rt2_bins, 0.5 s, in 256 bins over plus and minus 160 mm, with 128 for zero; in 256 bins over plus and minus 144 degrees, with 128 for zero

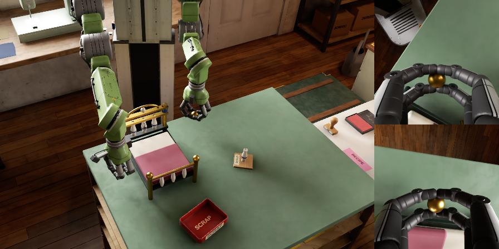R 602 -62 52, -1 0 -100, -81 -58 1, 0, tips 19 -6 130, 18 7 130, -18 4 130, -18 -7 129. L 332 210 67, 0 0 -100, 43 90 -1, 0, tips 18 6 130, 18 -5 130, -18 -6 130, -18 6 130. Base. Camera 1485 97 1117, -72 5 -69, 4 100 3

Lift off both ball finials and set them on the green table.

0 127 129 98 128 128 121 255 128 128 128 128 128 128 128 128 128 128 128 128 128 128 87 128 128 99 255 128 128 128 128 128 128 128 128 128 128 128 128 128 128 128
